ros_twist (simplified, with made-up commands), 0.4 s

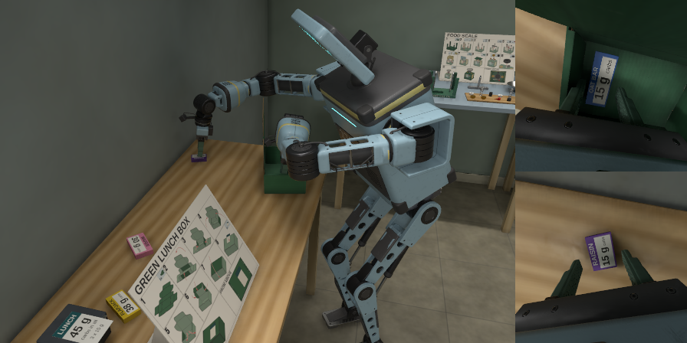R 574 -466 48, 16 -4 -99, -20 -98 0, 66. L 323 -135 59, 15 -4 -99, -34 -94 -1, 50. Base. Camera 864 1210 904, -27 -82 -50, -95 32 -2

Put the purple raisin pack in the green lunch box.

right_twist: {linear: {x: 0.010, y: -0.004, z: -0.061}, angular: {x: 0.00, y: 0.00, z: -0.01}}
right_gripper: {position: 0.040}
left_twist: {linear: {x: 0.041, y: 0.107, z: 0.173}, angular: {x: 0.15, y: 0.28, z: -0.17}}
left_gripper: {position: 0.078}
cmd_vel: {linear: {x: 0.000, y: 0.000}, angular: {z: 0.000}}
